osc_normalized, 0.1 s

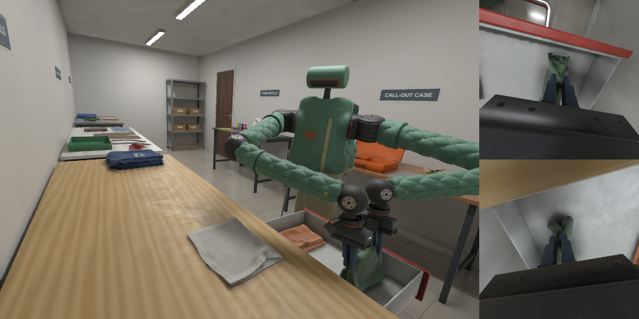R 752 245 797, 7 13 -99, -46 -88 -14, 9. L 606 323 796, 7 12 -99, 46 88 14, 11. Base. Camera 1466 208 1264, -86 -45 -24, -48 88 6

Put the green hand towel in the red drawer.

[-0.029, -0.057, -0.006, 0.032, -0.021, 0.000, 0.90, -0.030, -0.058, -0.008, 0.031, -0.020, -0.001, 0.87, 0.000, 0.000, 0.000]
